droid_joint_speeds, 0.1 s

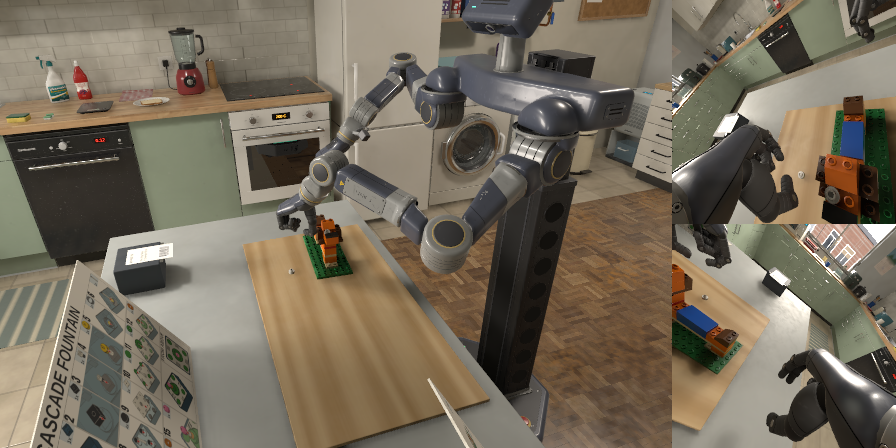R joints 88 102 -98 128 64 -52 58, 402 -300 132, 0 0 -100, 100 -8 0, 51, tips 15 14 124, 24 80 126, 6 79 125, -10 40 66, -21 39 59. L joints 15 70 -66 76 63 -70 1, 563 -34 121, -1 1 -100, -63 78 1, 11, tips 18 -28 106, 18 -65 107, 6 -43 73, -10 -42 64, -21 -39 59. Torso joints 565. Base. Camera 767 972 699, -25 -84 -47, -95 30 -3

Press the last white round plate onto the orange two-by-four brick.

[0.00, 0.00, 0.00, 0.01, 0.00, 0.00, 0.00, 0.47, 0.000, 0.000, 0.000, 0.000, 0.000, 0.000, 0.000, 0.000, 0.000, 0.000, 0.000, 0.000, 0.000, 0.000, 0.000, -0.37, -0.04, 0.21, -1.14, 0.82, 0.00, -2.11, 0.89, 0.000, 0.000, 0.000, 0.000, 0.000, 0.000, 0.000, 0.000, 0.000, 0.000, 0.000, 0.000, 0.000, 0.000, 0.000, 0.000, 0.000, 0.000, 0.00]
